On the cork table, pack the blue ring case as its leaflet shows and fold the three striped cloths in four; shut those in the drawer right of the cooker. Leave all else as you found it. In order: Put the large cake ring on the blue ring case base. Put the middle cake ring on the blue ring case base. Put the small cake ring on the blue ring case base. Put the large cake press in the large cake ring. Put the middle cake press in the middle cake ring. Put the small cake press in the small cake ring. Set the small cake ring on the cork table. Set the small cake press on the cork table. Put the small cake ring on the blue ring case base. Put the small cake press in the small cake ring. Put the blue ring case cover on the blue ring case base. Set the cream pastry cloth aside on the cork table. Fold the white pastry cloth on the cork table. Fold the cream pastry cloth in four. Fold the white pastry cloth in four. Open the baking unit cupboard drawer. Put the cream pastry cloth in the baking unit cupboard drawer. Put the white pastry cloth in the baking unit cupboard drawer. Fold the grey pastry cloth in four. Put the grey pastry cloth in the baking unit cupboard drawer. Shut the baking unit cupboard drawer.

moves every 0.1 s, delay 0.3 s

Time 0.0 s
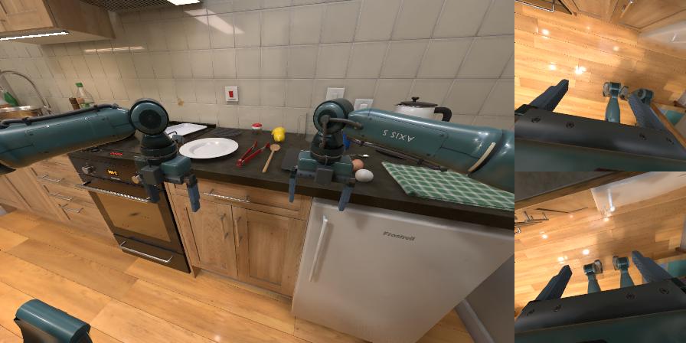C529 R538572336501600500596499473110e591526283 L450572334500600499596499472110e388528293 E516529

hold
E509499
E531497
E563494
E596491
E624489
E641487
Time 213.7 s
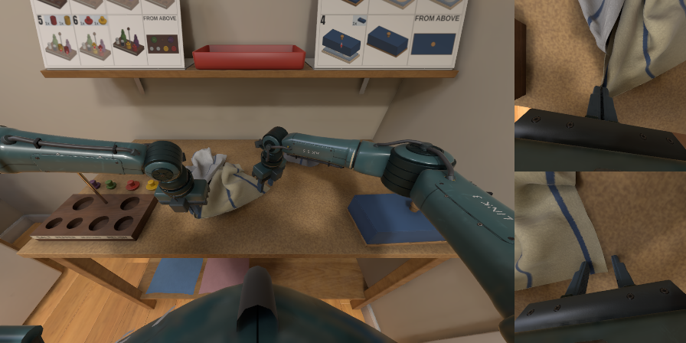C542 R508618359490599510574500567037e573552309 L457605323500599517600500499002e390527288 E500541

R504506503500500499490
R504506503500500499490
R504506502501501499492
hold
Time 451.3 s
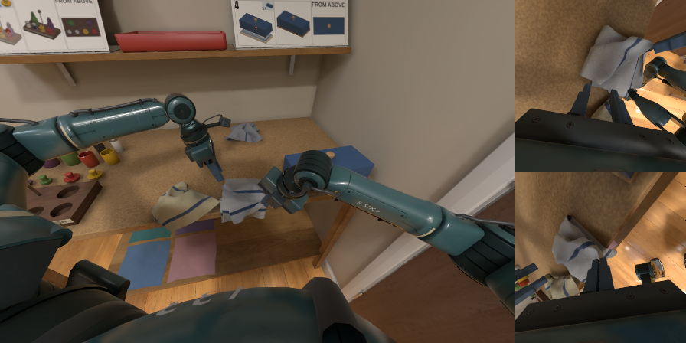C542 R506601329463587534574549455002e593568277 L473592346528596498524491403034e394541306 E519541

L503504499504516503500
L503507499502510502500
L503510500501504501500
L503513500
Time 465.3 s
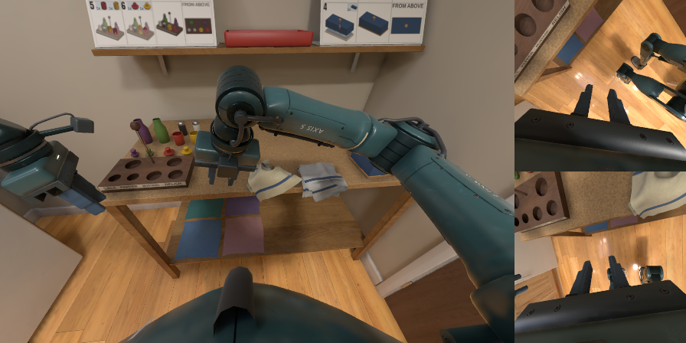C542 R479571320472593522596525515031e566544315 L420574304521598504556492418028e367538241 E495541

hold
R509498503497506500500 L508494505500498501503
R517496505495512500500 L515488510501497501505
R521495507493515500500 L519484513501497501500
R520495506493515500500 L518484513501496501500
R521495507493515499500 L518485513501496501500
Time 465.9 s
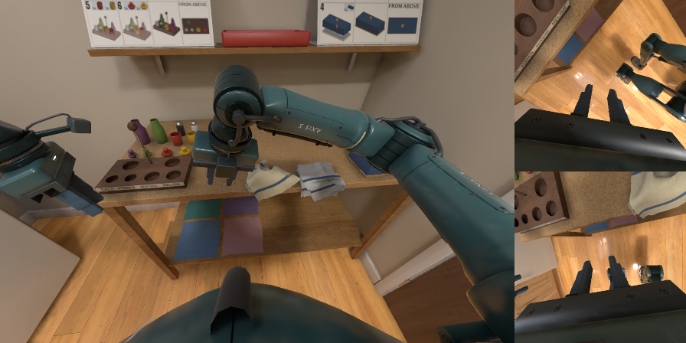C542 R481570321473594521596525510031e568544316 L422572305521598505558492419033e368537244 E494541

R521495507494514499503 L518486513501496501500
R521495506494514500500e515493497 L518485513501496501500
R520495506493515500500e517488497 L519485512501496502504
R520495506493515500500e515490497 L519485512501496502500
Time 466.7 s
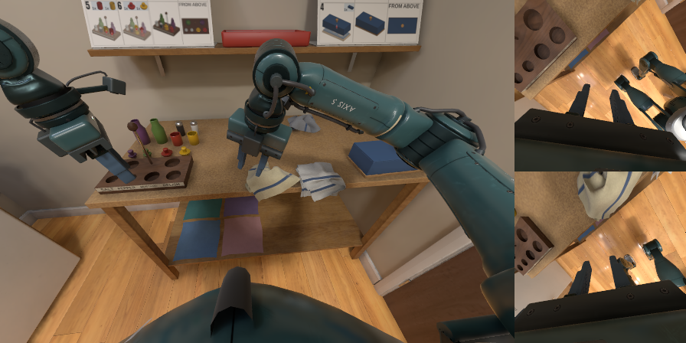C542 R498566326482597512590522463034e580540313 L437559316515598510567497426039e376530265 E494541

R520494506494515500500e515493494 L513488510501496501500
R520495506493514500500e512497495 L509492507
R520495507493514500500e513494494 L506495504
R519494506494515500500e512493494
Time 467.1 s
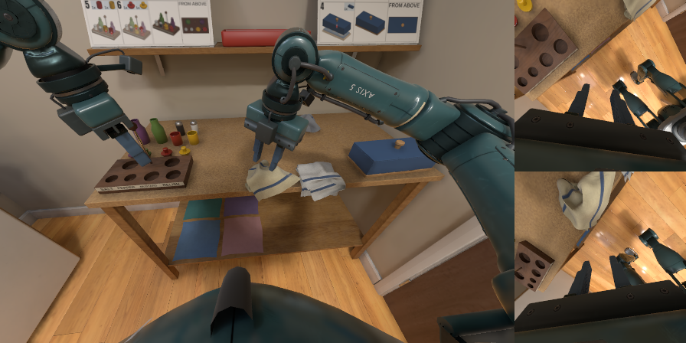C542 R507564328484599507580517443037e586536311 L444553321513598512571499429038e382526273 E494541

R519494506494515500500e512495494
R520495506493514499500e512498494
R520495506493514499503e510493494
R517496505493515500500e510494494
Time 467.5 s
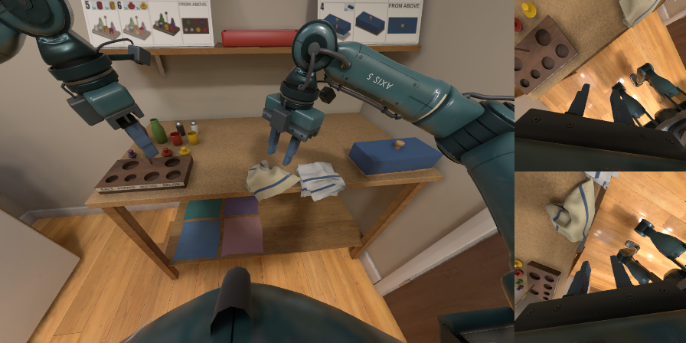C542 R514562331485599501568511427037e591534309 L446551322512599512572500430038e383525274 E494541

R514495504494514500500
R511498503496508500500
R507499503499503500500
R503499501
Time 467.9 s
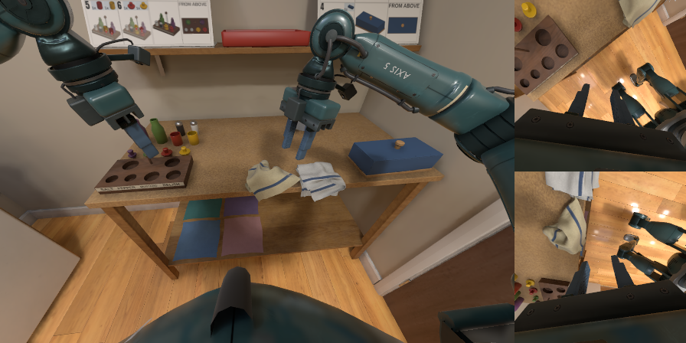C542 R523559334484599493548502412040e596532306 L446551322512598512572500430038e383525274 E494541

hold
hold
hold
B504499500
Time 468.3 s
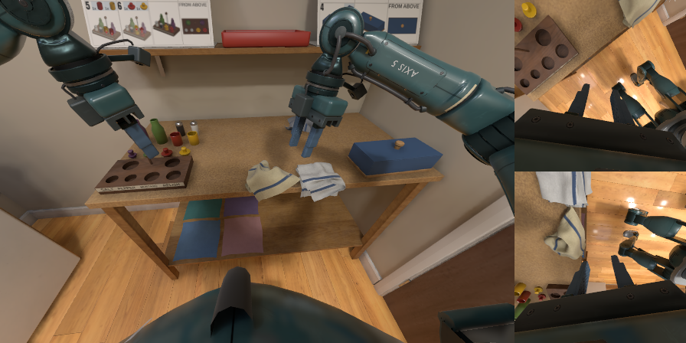C542 R526559334484598492543500410040e597532305 L446551322512598512572500430038e383525274 E494541

B515495500
B530491501
L501501503 B543487501
L501501503500500500500 B551485501
B554484502
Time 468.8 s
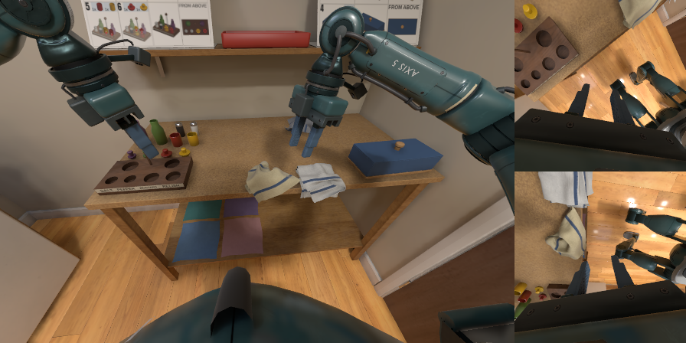C541 R526559335484598493544500410040e597532306 L446551322512598513572500430038e383525275 E494541

B551485502
B542488501
B529492501
B514496500
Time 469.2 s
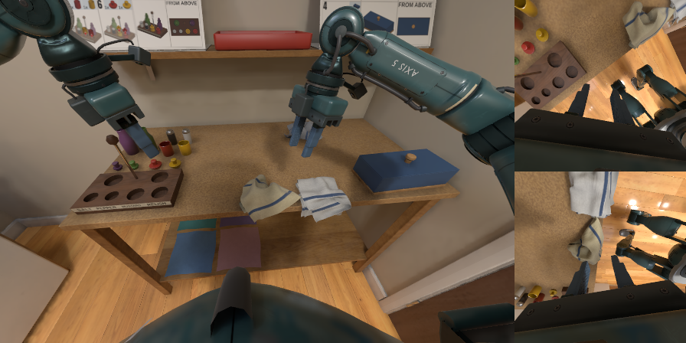C542 R526559334484598492544500410040e597532305 L446551323512598513572500430038e383525274 E494541

hold
hold
hold
hold
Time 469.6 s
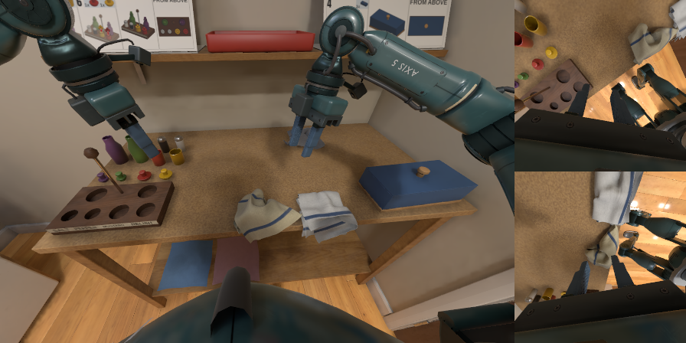C542 R526559334484598492544500410040e597532304 L446551322512598512572500430038e383525274 E494541

hold
hold
R492507501500504499500
R484514502500509499500
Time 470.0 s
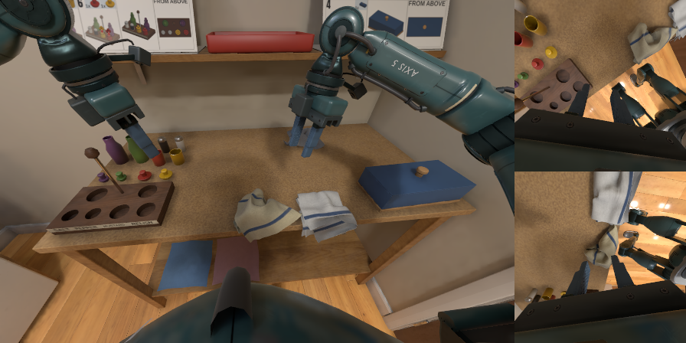C542 R526559334484598492544500410040e597532305 L446551322512598513572500430038e383525274 E494541

R481518502500510499500
R482517502500510499500
R482517502500510498500
R481516502500511499500
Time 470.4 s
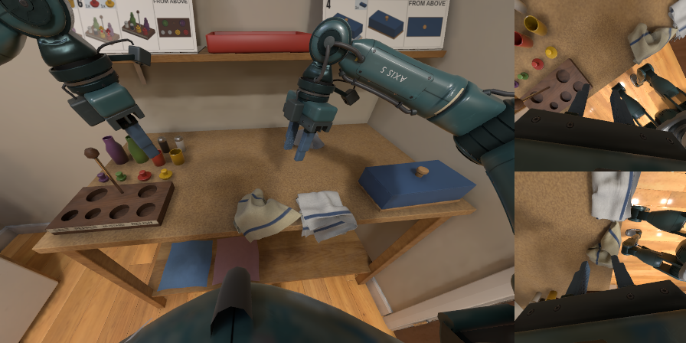C542 R521564335485599494534499406040e594533307 L446551322512598513572500430038e383525274 E494541

R481516502501511499500
R482517502501510499500
R482517502500510499500
R482517502500510499500
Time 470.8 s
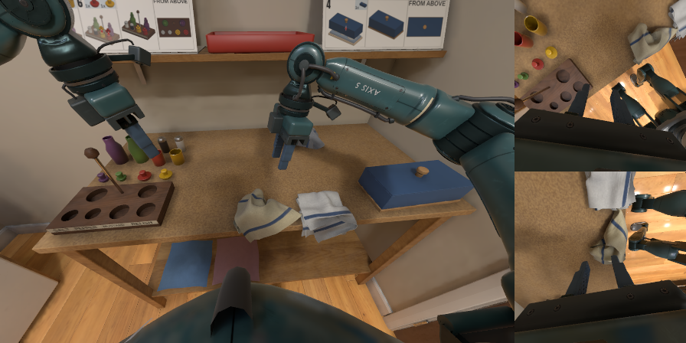C542 R514570336486599496521499402040e590534309 L446551323512598513572500430038e383525274 E494541

R481516502500510498500
R481516502500511498500
R481517502500511499500
R483517502501510499500
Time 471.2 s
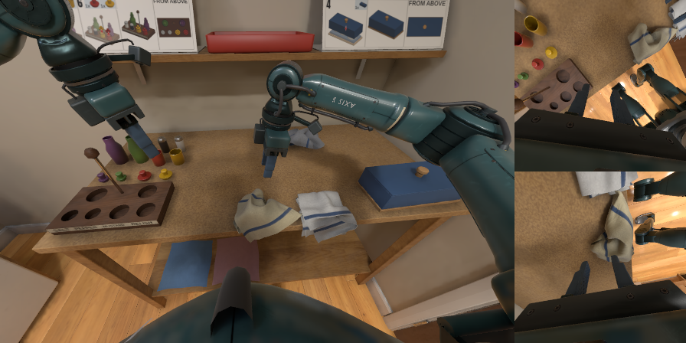C542 R505578337488599499504499400040e581537312 L446551323512598513572500430038e383525274 E494541

R484517501501510499500
R485517501500510499500
R489518501500506499500
R492518501
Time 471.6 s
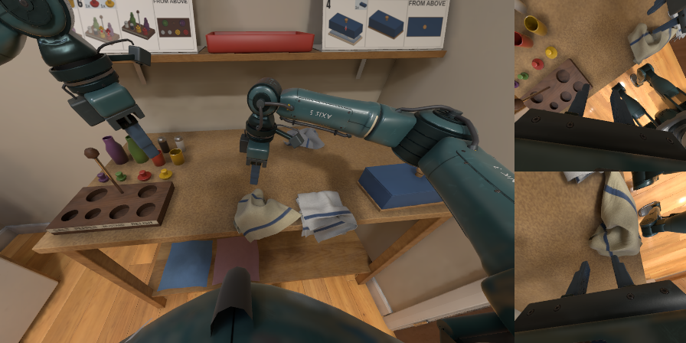C542 R497585337490600501489500401040e574540314 L446551323512598513572500430038e383525274 E494541

R495518500
R497518500
R498518500
R498518500
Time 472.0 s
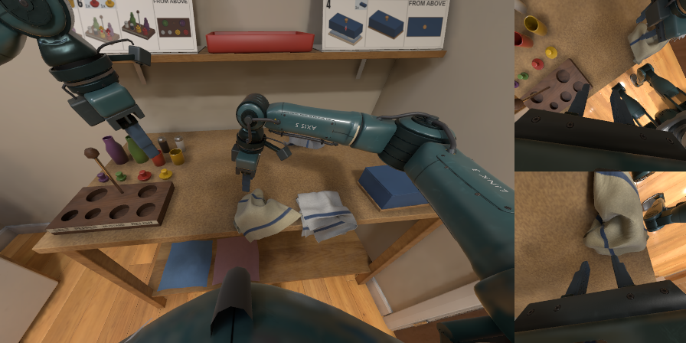C542 R493593337492600501483500401040e571543315 L446551323512598513572500430038e383525274 E494541

R498519499
R498518500
R498517500
R498514500
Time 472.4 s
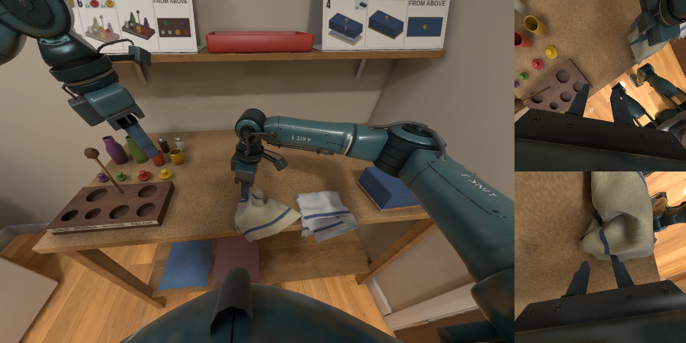C542 R492601337491600501483500401040e570547315 L446551323512598513572500430038e383525274 E494541

R499510500
R499506500
R499503500
hold
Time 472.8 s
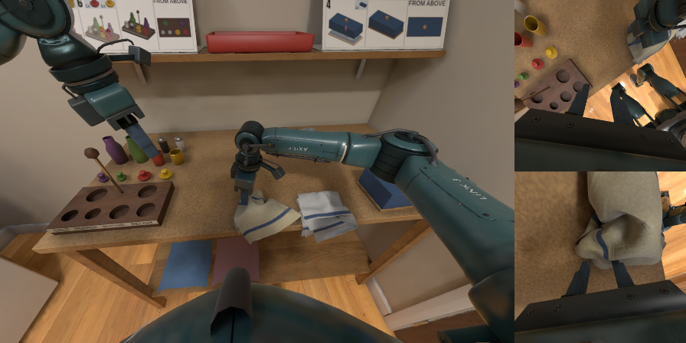C542 R492607337491600501484500401040e569549315 L446551323512598513572500430038e383525274 E494541

hold
R500500500500500500480
hold
hold
hold
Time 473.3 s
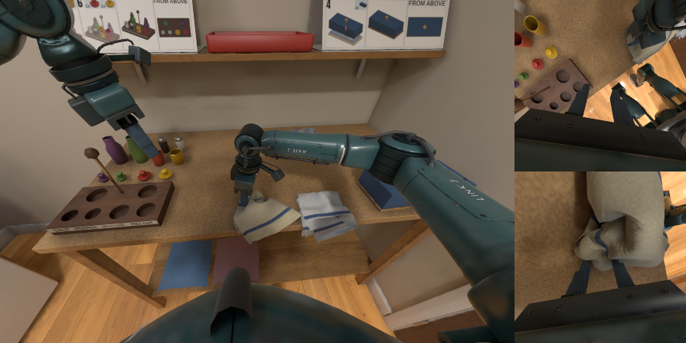C542 R491608337491600502484500401040e569550315 L446551323512598513572500430038e383525274 E494541

hold
hold
R500500500500500500490
R500500500500500500490
R500500500500500500493
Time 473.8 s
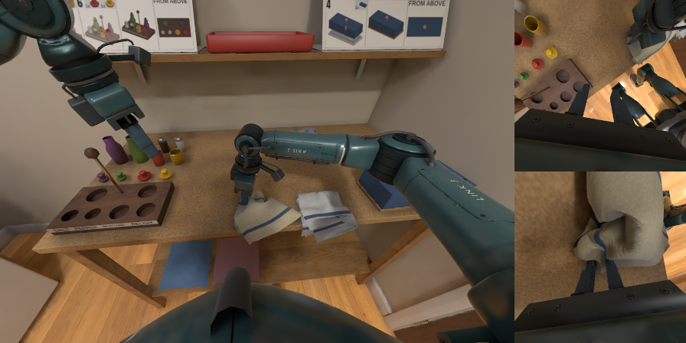C542 R491608337491600502484500401020e569550315 L446551323512598513572500430038e383525274 E494541

R500500500500500500495
hold
hold
hold
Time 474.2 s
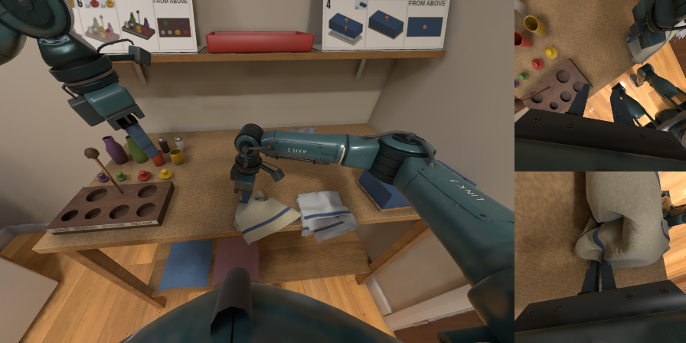C542 R491608337491600502484500401003e569550315 L446551323512598513572500430038e383525274 E494541

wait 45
R502492500
R504485500
R504481501
R504481500
R504481500
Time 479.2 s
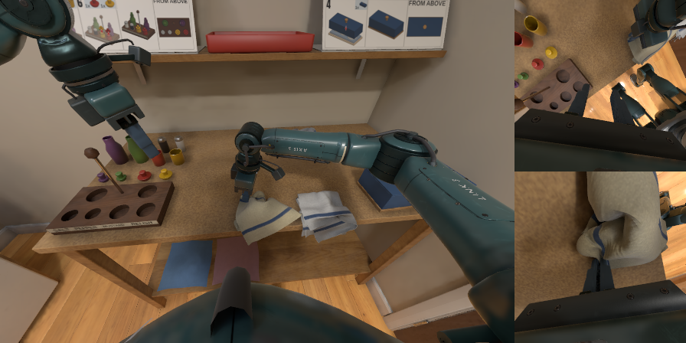C542 R492606337491600502484500401003e569550315 L446551322512598513572500430038e383525274 E494541

R504482500
R504482501
R504481501
R504481501
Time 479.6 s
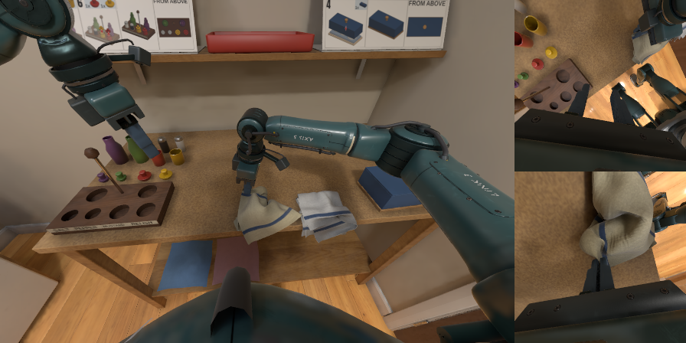C542 R494598337491600502483500401003e571546315 L446551323512598513572500430038e383525274 E494541

R504481500
R504482500
R505482500
R506482499500500501500
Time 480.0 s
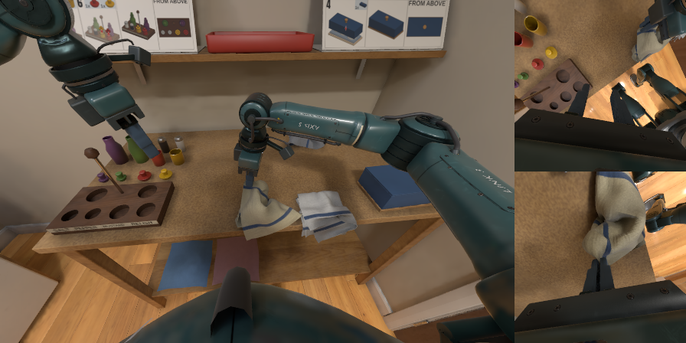C542 R495590338491600502483500401003e572542315 L446551323512598513572500430038e383525274 E494541

R506483499500499502500
R506484498500498503500
R507483498500498503500
R508483498501499503500
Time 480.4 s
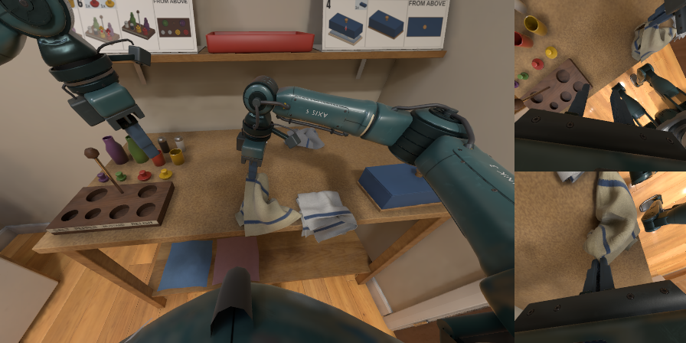C542 R498581337490599502484500401003e575538314 L446551323512598513572500430038e383525274 E494541

R508483497501499503500
R508484498500498503500
R507484498500498503500
R507484498500499503500
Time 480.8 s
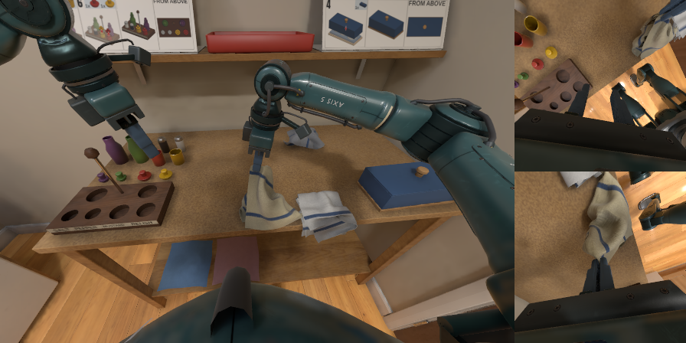C542 R501574336485599502486500401003e580536313 L446551323512598513572500430038e383525274 E494541

R508483498500499502500
R508483498500498502500
R507483497500498503500
R507483497501499503500
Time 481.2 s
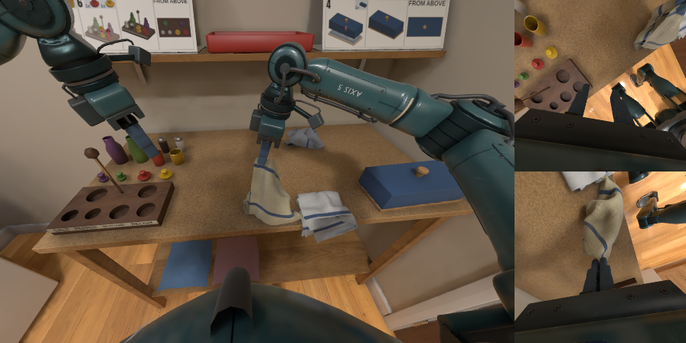C542 R504568336481598502488500401003e583534312 L446551323512598513572500430038e383525274 E494541

R508484498501499503500
R507485498500498503500
R506487498500498503500e507493496
R504491499
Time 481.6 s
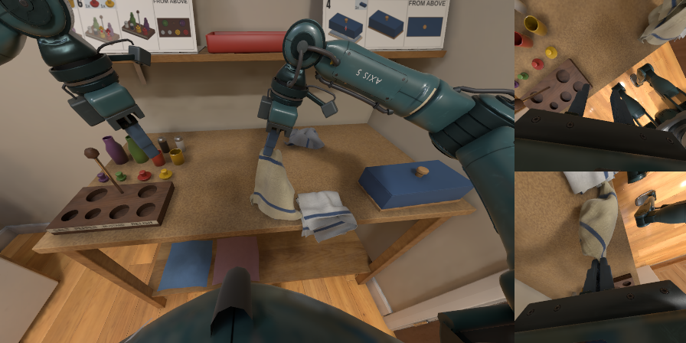C542 R508559335477597503490500400003e588532310 L446551323512598513572500430038e383525274 E494541

R502494500
R501498500
hold
hold
